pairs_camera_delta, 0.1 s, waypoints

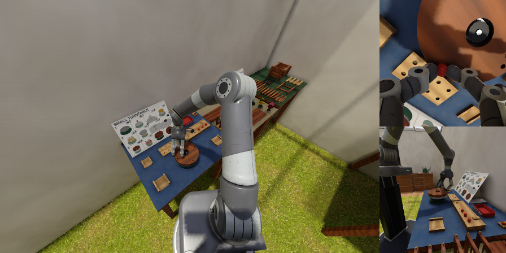R -72 124 927, 0 72 70, -11 69 -71, 9, tips 0 -19 175, 30 97 176, 0 14 177, -30 94 176. Base. Camera 1702, 0 -66 -75

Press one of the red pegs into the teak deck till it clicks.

position x=+0 y=+1 z=+1 grip=-7 thumb thumb_x=+0 thumb_y=-1 thumb_z=+0 index index_x=+0 index_y=+0 index_z=+0 middle middle_x=+0 middle_y=+1 middle_z=+0 ring ring_x=+0 ring_y=+0 ring_z=+0 | base forward=+0 left=+0 turn_left=+0.0
